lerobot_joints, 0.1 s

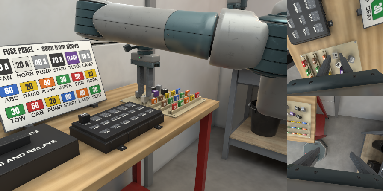R joints -4 119 24 116 -56 92 -145, 412 -441 1155, 0 0 -100, 0 -100 0, 128. L joints 98 21 -98 100 -84 83 -17, 583 42 919, 0 0 -100, 100 -9 0, 36. Torso joints 651. Base. Camera -34 766 1212, 62 -72 -31, -76 -65 1
{"right_j1.pos": -4.4, "right_j2.pos": 119.0, "right_j3.pos": 24.3, "right_j4.pos": 116.4, "right_j5.pos": -55.8, "right_j6.pos": 92.5, "right_j7.pos": -145.3, "right_grip.pos": 100, "left_j1.pos": 97.6, "left_j2.pos": 21.3, "left_j3.pos": -98.4, "left_j4.pos": 100.2, "left_j5.pos": -84.1, "left_j6.pos": 83.0, "left_j7.pos": -17.3, "left_grip.pos": 29, "t1.pos": 650.6, "forward.pos": 0.0, "left.pos": 0.0, "turn_left.pos": 0.0}

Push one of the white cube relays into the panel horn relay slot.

{"right_j1.pos": -4.4, "right_j2.pos": 119.0, "right_j3.pos": 24.4, "right_j4.pos": 116.3, "right_j5.pos": -55.7, "right_j6.pos": 92.5, "right_j7.pos": -145.4, "right_grip.pos": 100, "left_j1.pos": 96.5, "left_j2.pos": 21.0, "left_j3.pos": -100.1, "left_j4.pos": 100.0, "left_j5.pos": -85.5, "left_j6.pos": 81.0, "left_j7.pos": -17.2, "left_grip.pos": 29, "t1.pos": 649.9, "forward.pos": 0.0, "left.pos": 0.0, "turn_left.pos": 0.0}
